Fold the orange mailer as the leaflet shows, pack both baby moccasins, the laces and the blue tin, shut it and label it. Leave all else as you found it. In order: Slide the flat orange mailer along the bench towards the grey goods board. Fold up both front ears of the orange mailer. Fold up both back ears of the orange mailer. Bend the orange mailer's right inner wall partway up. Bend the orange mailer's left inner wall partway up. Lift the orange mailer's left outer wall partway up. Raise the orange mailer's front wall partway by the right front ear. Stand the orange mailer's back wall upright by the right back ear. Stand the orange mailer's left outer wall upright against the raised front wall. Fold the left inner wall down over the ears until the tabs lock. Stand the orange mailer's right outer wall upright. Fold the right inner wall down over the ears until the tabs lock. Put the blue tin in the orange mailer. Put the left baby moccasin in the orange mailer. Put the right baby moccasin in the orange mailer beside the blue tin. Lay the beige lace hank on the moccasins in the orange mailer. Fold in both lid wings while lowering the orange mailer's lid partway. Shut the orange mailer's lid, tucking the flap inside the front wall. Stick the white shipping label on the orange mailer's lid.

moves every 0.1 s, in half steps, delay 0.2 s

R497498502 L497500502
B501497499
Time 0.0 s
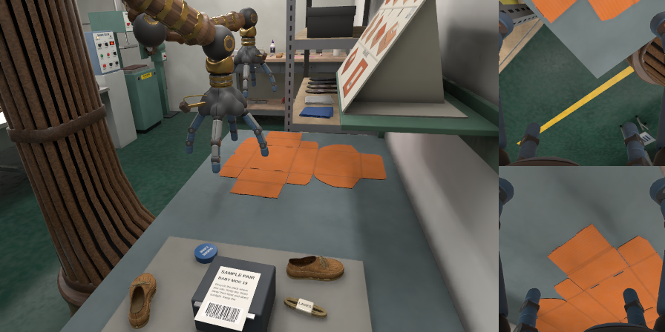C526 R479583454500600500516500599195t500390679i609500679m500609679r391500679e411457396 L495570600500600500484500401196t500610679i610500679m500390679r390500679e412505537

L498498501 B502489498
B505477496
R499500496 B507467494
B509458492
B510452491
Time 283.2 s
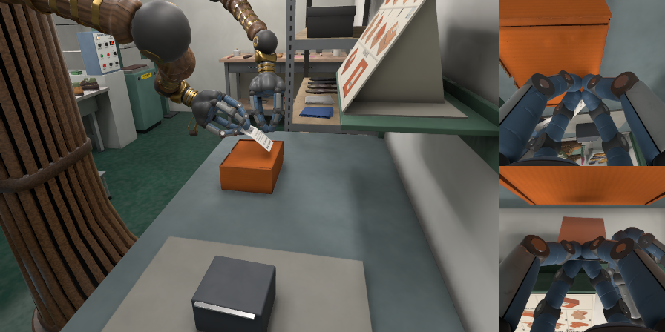C526 R491578487586547480548438561005t500487677i511500677m500512676r489500677e455503410 L511583503501592461585520549007t500513679i512500679m500487680r487500679e462469609

R499498498
Ri492501496
R494508499500502500500
R488528501500504500500
R484544502i492501495 L493502480
R481548501e492528516 L484512445e524510455
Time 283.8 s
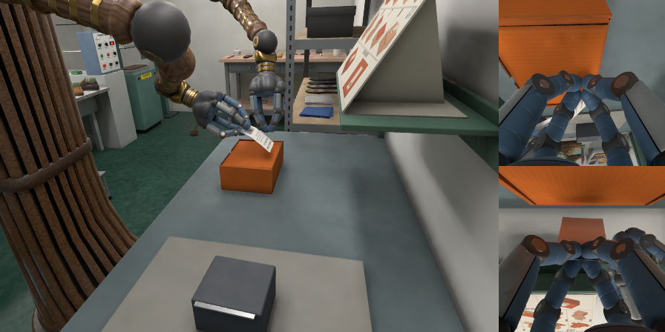C526 R491579487586547479549438561005t500487677i511500677m500512676r489500677e455504410 L511583503501592461585520549007t500513679i512500679m500487680r487500679e462469609

R481548501 L477520415e536512434
R480548503 L475524409e535520430
R481538501r507501496 L478530427e526528441
R490518500 L488540459e514534462
L493542488e506534478
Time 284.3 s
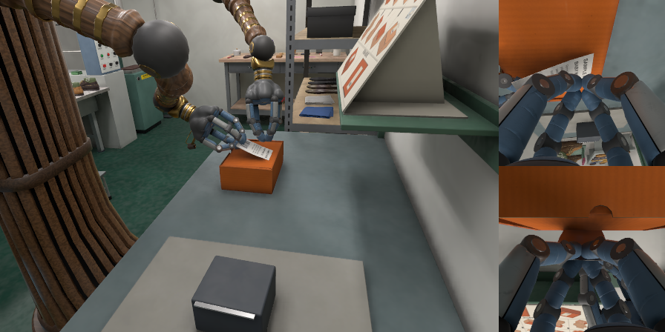C526 R487592488586547478549438561005t500487677i511500677m500512676r489500677e452512415 L507588487501592461585520549007t500513679i512500679m500487680r487500679e468471597

L496532498e502528489
R497496500 L497516500e501516494
Rr507500496 Li500501500
hold
Li501502500
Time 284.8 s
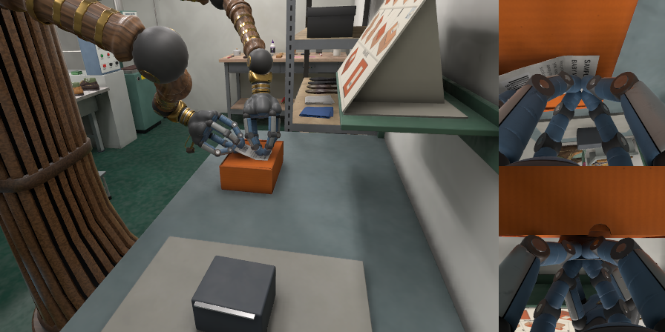C526 R486594489586547478549438561005t500488677i511500677m500512676r489500676e452514415 L506596482502592461585520549006t500511678i511499679m500486680r487500679e470477592

hold
Rt500502499i495501498m500496498r504500498 Lt500501501
R496494498t500501500i499500500m500499500r501500500 L496506498
R494492499t500499500i501500500m500501500r499500500
Rt500498500i502500500m500502500r498500500 Li501503501
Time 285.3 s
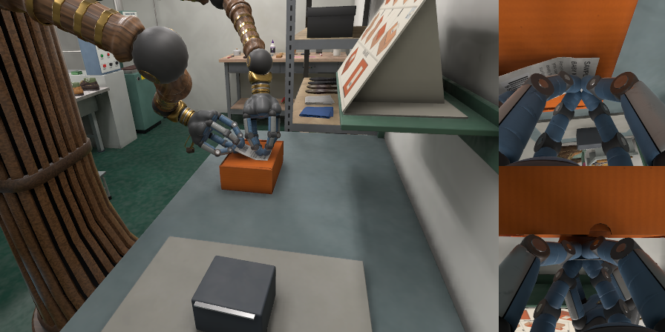C526 R486594488586547478549438561005t500487677i511500677m500512676r489500677e452514415 L506596482502592461585519549005t500511678i512499678m500486680r487499679e470477592

R494496499t500498499i503501499m500502499r498500499
Rt500497500i503501500m500503500r497500500
Rt500492501i510501501m500507501r492500501 Lt500502502i501504501
Rt500489502i513502502m500508502r491500502
Rt500488503i515503503 Lt500503502
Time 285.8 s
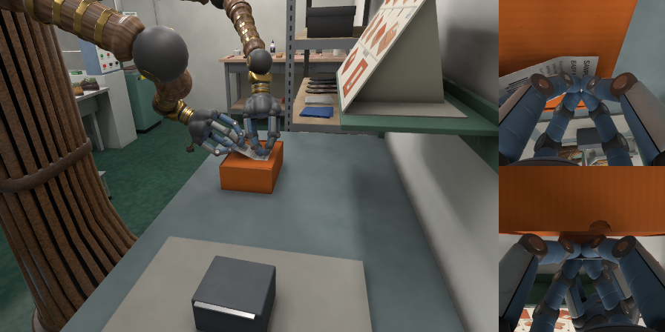C526 R486594489586547478549438561010t500485677i513498677m500515676r486500676e452513415 L506596482502592461585519549005t500511678i511499678m500486680r487499679e470477592

Rt500488503i516505503m500504501r496500501
Rt500489504i515507505r498500501
Ri505502502 Lt500504502
Rt500495501i505500502m500504501r496500501 Li501502500
Rt500496500r497500500
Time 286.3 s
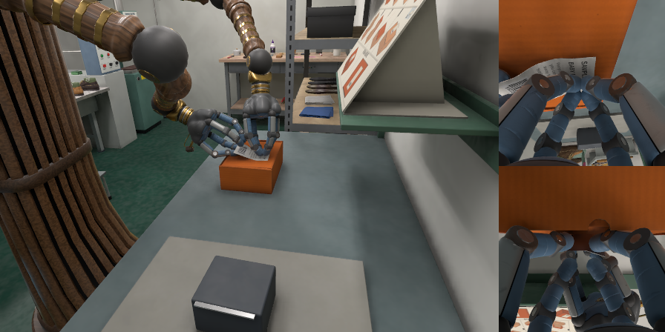C526 R485593489586547479549438561032t500471679i527501678m500523678r477500678e452513415 L506596482502592461585519549005t500510679i511499679m500486680r487499679e470477592

Rt500497500i504498501r497500500 Li500501500
Rt500500499 Lt500505502
Rt500504498i497498498m500496498r504500498
Rt500508497i492498496m500491496r509500496 Lt500506502
Rt500511496i488498494m500487494r513500494 L498506501i501501501
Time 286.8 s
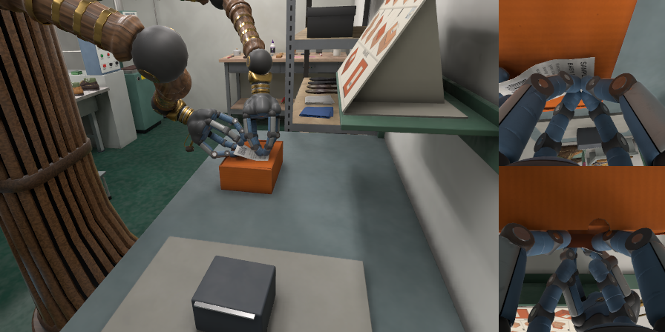C526 R485593489586547479549438560040t500467680i528502679m500527679r474500679e452513415 L506596482502592461585519549005t500510678i512499678m500486680r487499679e470477592

R488498501t500507497i492499497m500492497r508500497
R475494506t500505498i495500498m500497498r503500498 Li501502501
R462492506t500496503i508500505m500511505r489500505 Lt500505503
R453488500501502502500
R444484491502500506500e497502492 L491498502
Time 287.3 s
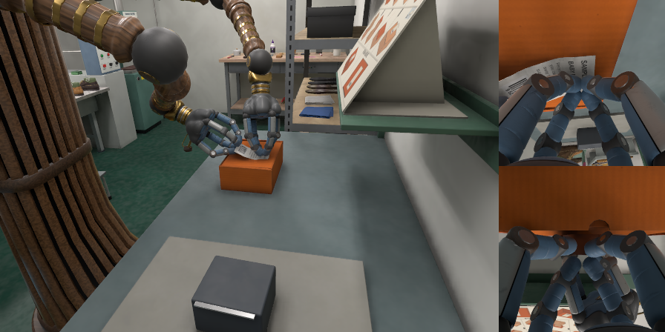C526 R483593489586547479550438561018t500478676i517500674m500515674r485500674e452514416 L506596482501592461585520549006t500511678i511499678m500486680r487499679e470477592

R439476481503500510500e499494481 L481484504t500506503
R445470456502502513500t500495500i506500500m500506500r493500500e498486450 L466480508
R463470426505502516500t500489500i512500500m500511500r488500500e494472410 L453486510t500499500i499499500
R473472406505500521500t500485500i516500500m500516500r484500500e490456381 L455500506t500496499
R477474398505500524500t500483500i518500500m500518500r482500500e481448373 L476512501t500495498
